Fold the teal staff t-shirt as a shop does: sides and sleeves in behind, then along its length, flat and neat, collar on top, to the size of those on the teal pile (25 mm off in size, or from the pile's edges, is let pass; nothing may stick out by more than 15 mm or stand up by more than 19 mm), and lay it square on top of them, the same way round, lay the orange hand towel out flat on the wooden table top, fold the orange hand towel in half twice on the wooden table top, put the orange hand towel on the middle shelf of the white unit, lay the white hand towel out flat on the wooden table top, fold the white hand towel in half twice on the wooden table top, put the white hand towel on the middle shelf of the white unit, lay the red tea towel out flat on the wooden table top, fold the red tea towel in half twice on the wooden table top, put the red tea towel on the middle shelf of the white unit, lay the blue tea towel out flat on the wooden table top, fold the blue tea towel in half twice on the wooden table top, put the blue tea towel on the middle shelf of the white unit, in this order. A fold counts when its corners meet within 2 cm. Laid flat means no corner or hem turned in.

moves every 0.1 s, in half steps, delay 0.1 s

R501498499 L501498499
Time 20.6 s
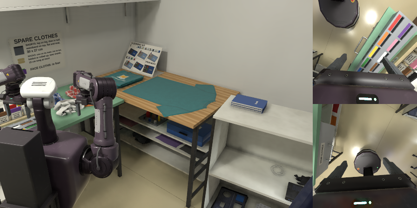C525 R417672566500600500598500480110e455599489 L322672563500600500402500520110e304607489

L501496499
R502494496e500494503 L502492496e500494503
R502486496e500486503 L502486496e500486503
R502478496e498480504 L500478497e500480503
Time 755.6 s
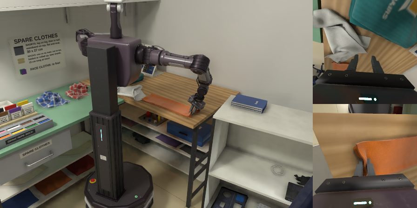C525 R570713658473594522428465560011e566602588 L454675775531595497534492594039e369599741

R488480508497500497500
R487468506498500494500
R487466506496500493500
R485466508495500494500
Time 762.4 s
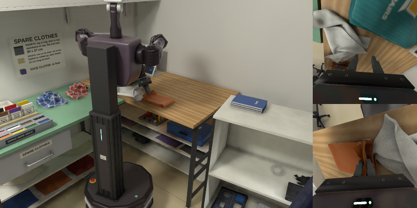C525 R495706719535589471431545557024e513597699 L454675776531595497534492594039e369598740

R485488510505500506506
R482480513509500510500
R481474514512500513500
R487468509515502516500
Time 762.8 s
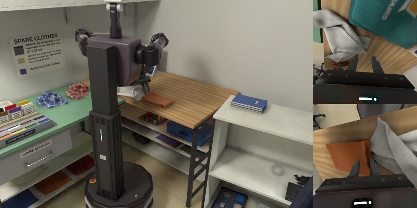C525 R491701723527594478428535560030e516594698 L454675776531595497534492594039e369598740

R497466503516506518505e556466479
R510460499516510518500
R516452500517514519503
R521452497520516520500
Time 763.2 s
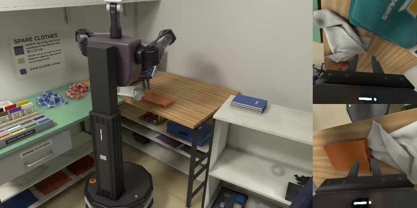C525 R493692723512599490430516569038e532586692 L454675776531595496534492594039e369598740

R526456496520516520504
R529468493515518516500
R529480490511520512503
R532490488507524507500
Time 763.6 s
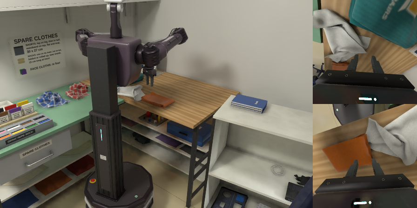C525 R498686722501600499438501578045e548583680 L454675776531595497534492594039e369598740

R538494482503530503503
R544496477500532500500
R547496474499530499500
R541496477500524500500
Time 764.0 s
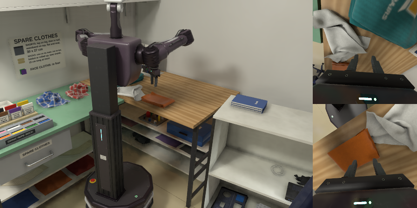C525 R508685718500600500459500591048e556584672 L454675776531595497534492594039e369598740

R529498482500518500500e515494478
R515500490e505496493
R503498495500502500503
hold
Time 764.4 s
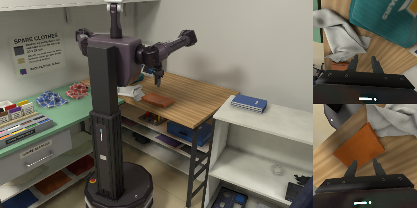C525 R511685716500600500465500594048e559583669 L454675776531595497534492594039e369598740

hold
hold
hold
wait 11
L504502496501506501500
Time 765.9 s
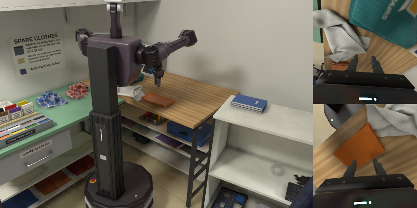C525 R511685716500600500465500594051e559583669 L454675776531595497534492594039e369598740

L509506495503514503503
L514508495502522506500
L517510495504526507500
L519512494505528506500
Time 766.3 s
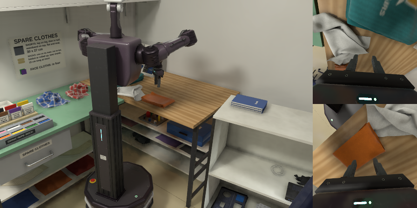C525 R511685716500600500465500594051e559583669 L457677775526596494550492586042e375597742

L517514493505528506500
L516514494505530506500
L517512495505530506503
L517512495504528507500
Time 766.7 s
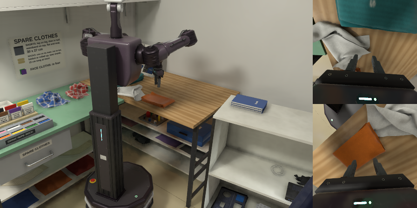C525 R511685716500600500465500594051e559583669 L461680775521598492567492574045e382597744

L517514495504528507500
L519514494505528506500
L519512494505528506500
L517512495505528506500
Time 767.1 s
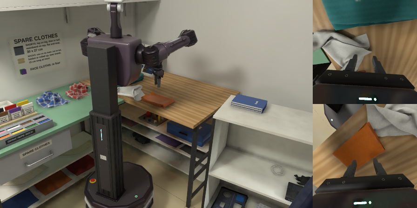C525 R511685716500600500465500594051e559583669 L465684774514599492581493558045e391596746

L516514494505530506503
L517514495505530506500
L517512495505528506505
L517512495505528506500
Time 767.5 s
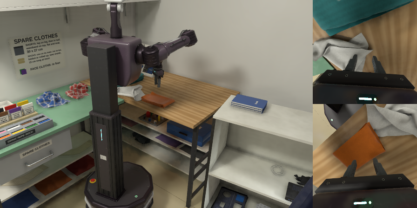C525 R511685716500600500465500594051e559583669 L469687773507599493593496538050e400596746

L517512495505528506500e547494496
L516512494505528506500
L517512495505528506500
L516514494504528507500
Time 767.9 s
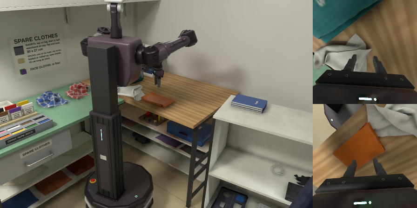C525 R511685716500600500465500594051e559583668 L473691773501600496599500514050e409595745

L516514494504528507503
L514514495505528506500
L514512495505528506500
L513510497504524504500
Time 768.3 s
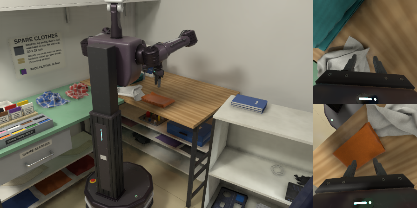C525 R511685716500600500465500594051e559583669 L476693772495600499600505495050e417595743

L510506496503516503500
L503502497501508501500
hold
hold
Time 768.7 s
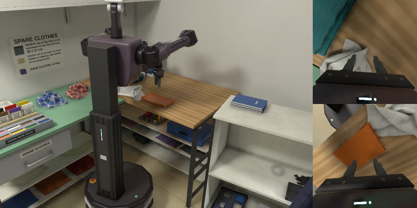C525 R511685716500600500465500594051e559583668 L478695772494600500599506487053e420596742

hold
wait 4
L499498496
hold
hold
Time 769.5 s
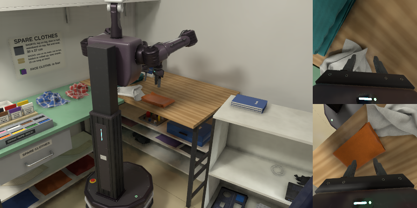C525 R511685716500600500465500594051e559583668 L478694772494600500599506487053e420595742

hold
L494500500500504497500
L493502501499510493496
L490506501496516490500
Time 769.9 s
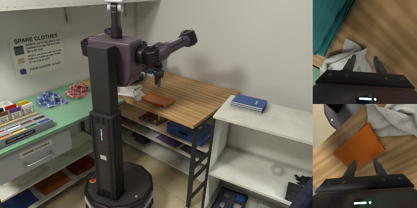C525 R511685716499600500465500594051e559583668 L478695772496600500599504484053e418595743

L490510501497522487492
L489512502495524486500
L490514501495524486497
L493514498495522486500
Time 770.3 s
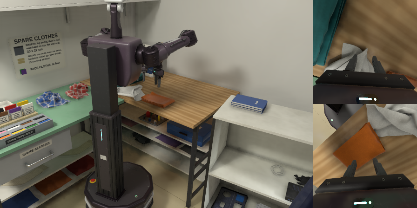C525 R511685716500600500465500594051e559583668 L476698773506600497594493467042e410596745

L496516498497522487500
L496518498497522487500
L497520497496518490497
L499520496498510494500
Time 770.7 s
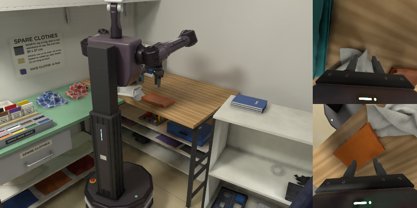C525 R511685716500600500465500594051e559583668 L475702773515599492586483452039e406599746

L500522497
L502526496
L503528495
L503524495
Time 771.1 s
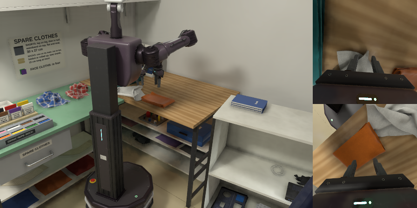C525 R511685716500600500465500594051e559583668 L476708772515599491586483452039e407602745

L503516495
L502506496
hold
hold
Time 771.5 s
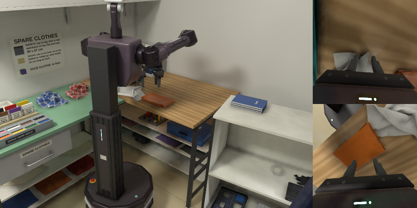C525 R511685716500600500465500594051e559583668 L477710772515599491586483452039e408604745

L499500499500500500487
hold
L497498497
hold
hold
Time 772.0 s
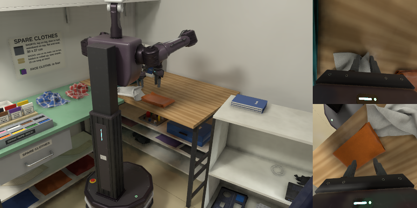C525 R511685716500600500465500594051e559583668 L476710772515599491586483452026e408604745

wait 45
L499500499500500500490
L499502499500500500490
L499502499500500500490
L499500499500500500490
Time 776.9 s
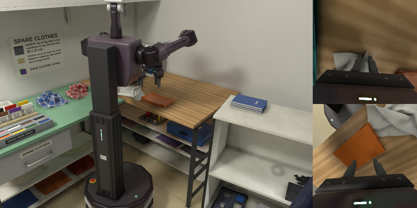C525 R511685716500600500465500594051e559583668 L476711772515599491586483452016e409604745

L500498497501500499492
L500498497501500499492
L499498499500500500492
L499498499500500500495
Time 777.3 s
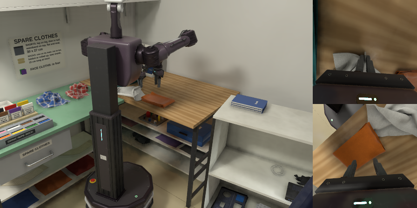C525 R511685716500600500465500594051e559583668 L477711772515598492586483452007e408604745

hold
hold
L497498497
hold
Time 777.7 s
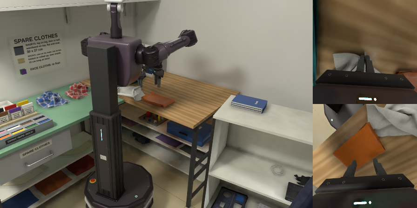C525 R511685716500600500465500594051e559583668 L476711772515598492586483452004e408604745

hold
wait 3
L496490496500494503500
L493480495500490503500
L491468492501484504500
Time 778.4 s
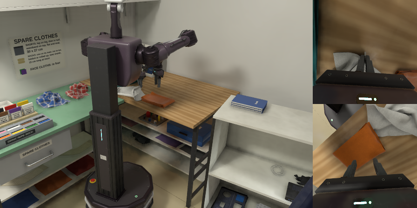C525 R511685716500600500465500594051e559583668 L476709771514599492588484455004e407603745

L488462489500480506500e493476504
L487458488500478506500
R499500499 L488458489501476507500
L488458489499476508500
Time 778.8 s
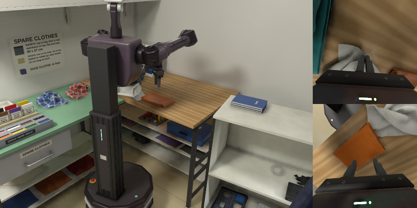C525 R511685716500600500465500594051e559583669 L474700769511599495595488470004e404598746

L488460489498478507500
L489468491500482506500
L492476494501488504500
L496486496500494503500
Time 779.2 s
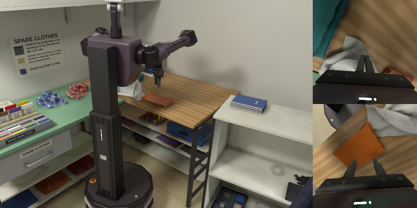C525 R511685716500600500465500594051e559583669 L472694768508600496598491482004e402594746

hold
hold
hold
hold
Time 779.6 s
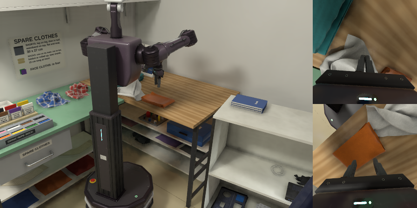C525 R511685716500600500465500594051e559583669 L471693768507600496598492484004e402594746

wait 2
R503506500500494500504 L496494493500496500500
R506516500500486500513 L494488490500494500500
R510526499500480500500 L489484488500490500500
R513532502501476499523 L485480486500488500500
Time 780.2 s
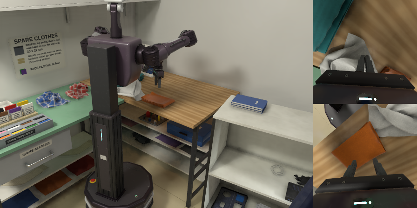C525 R512687716499600500458500591051e559585669 L471691767507600496599492486004e400593746

R514534504501472499500 L487478485499488501500
R511532501500470500517 L487480485499488501500
R510530502500472500500 L488482484499488501500
R508530501500472500509 L488482487499488501500
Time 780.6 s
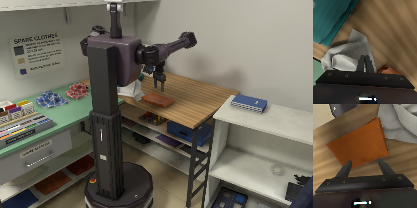C525 R515695717500600500440500580083e558588671 L468687764507600496600492496004e396592745

R506530500500472500500 L489482488499488499500
R504528499501474499503 L489484488499490499500
R500526500501480499500 L488486489499490501500
R500526497500488500500e491512514 L489486488499490501500
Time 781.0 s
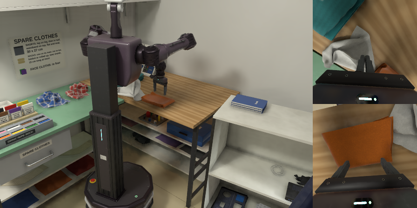C525 R516703718500600500424500565095e557590673 L465683761508600496600493505004e392591745

R499526499e492512512 L491488490500490500500
R499524499 L492488491500490500500
R499522499 L492488491499492501500
R500520497e500524503 L491488492499492501500
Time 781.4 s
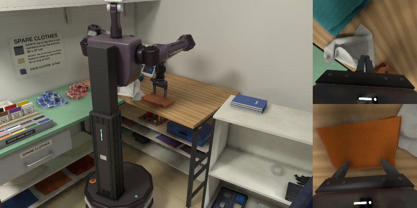C525 R516708718500600500423500563095e556593674 L464681760508600496599493511004e390590745

R501516499e503526500 L492492494500494500500e496494498
R500510497e504522499 L495494494500494500500
R500504497
hold
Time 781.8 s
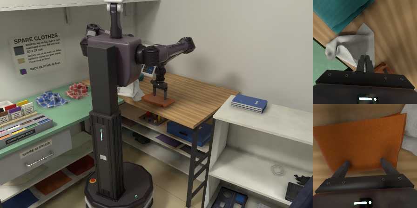C525 R516711718500600500423500564095e557597674 L463680759508600496599493515004e388589744

hold
hold
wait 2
R498502494 L498494491500496500500
R496502490e504514496 L494490487500494500500
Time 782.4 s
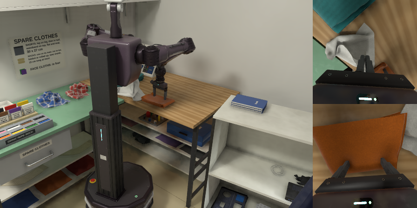C525 R516711718500600500423500564095e557597674 L462680758508600496598493516004e388589744

R494502481e511522488 L490486480499490499500
R493502474e509518489 L488482471495488497500e480500496
R492502473 L486480469495488497500e476498497
R489502470 L489480470496488496500e476500497
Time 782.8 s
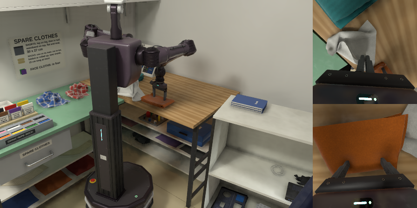C525 R515711714500600500423500563095e560600671 L460676754509599494597492523004e383589743

R491504468 L486488469495488497500e475504496
R491502468 L488484471495488497500e476500494
R489502467 L489484470495488494500e475502493
R489502464 L488484468495486494500
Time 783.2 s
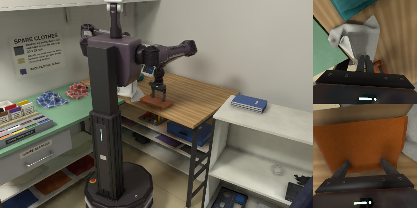C525 R513711709500600501423500563095e561600669 L458673748513599492594490532004e376589742

R488502462 L488486468495486497500
R487502461 L488486468495488497500
R488502460 L489486470495488497500
R487502458 L491486468496488496500
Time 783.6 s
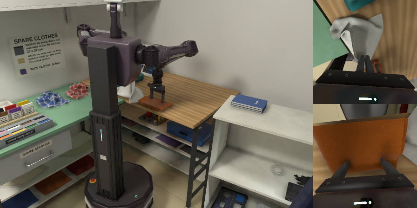C525 R510711701500600501423500563095e563600667 L455670741518598489590489543004e370590740

R487502455 L489486467495488494500
R484502455 L488486468493488495500
R487502461 L492490473495490497500
R490500471500500500497 L496492480497492497500
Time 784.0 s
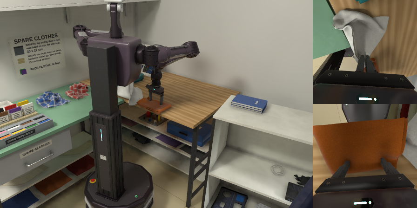C525 R508711693500600501423500563095e564601665 L453668735522597487586487550004e364591738

R495492483 L498496489
R498480491499500501490 L499496493500498500500
R500464497 L501494492499496501500
R500454497 L502492490
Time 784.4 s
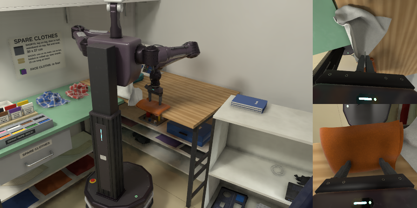C525 R507708691500600500423500564085e565599664 L452667733523597487584487553004e363591737

R500460497 L501494492500496500500
R499472499 L499496493500496500500
R499484499
hold
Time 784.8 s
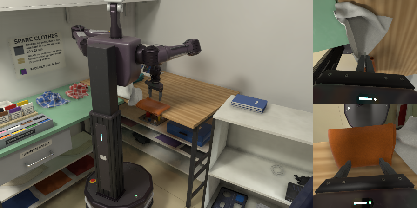C525 R507700691500600500423500563085e566596662 L452666731523597487583488555004e363591737

hold
hold
hold
hold
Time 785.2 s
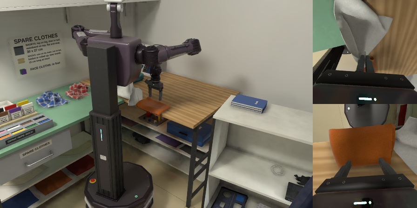C525 R507700691500600500423500564085e566596662 L452666731523597487583488555004e363591737

hold
R497500500
hold
hold
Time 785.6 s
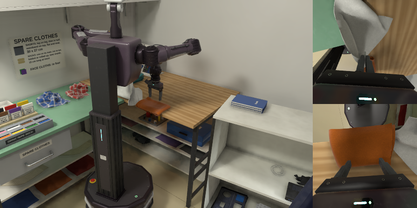C525 R507700691500600500423500564085e565596662 L452666731523597487583488555004e363591737

hold
hold
hold
L501498499
